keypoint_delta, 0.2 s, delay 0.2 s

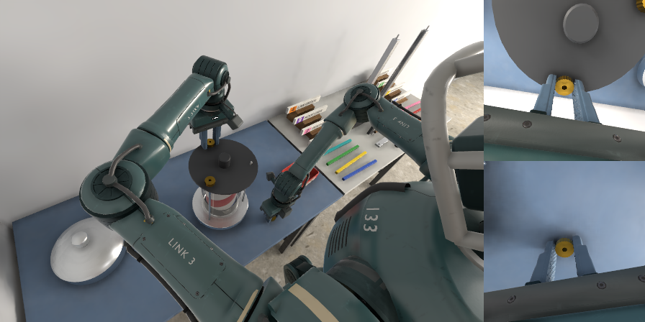R 191 750 373, -1 100 1, 83 0 55, 25. L -34 485 457, 0 100 0, -84 0 -54, 25. Base. Camera 766, 9 77 63, 99 -11 0

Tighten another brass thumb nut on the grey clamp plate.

R500500500505500503495500496 L500500500500500538499500458
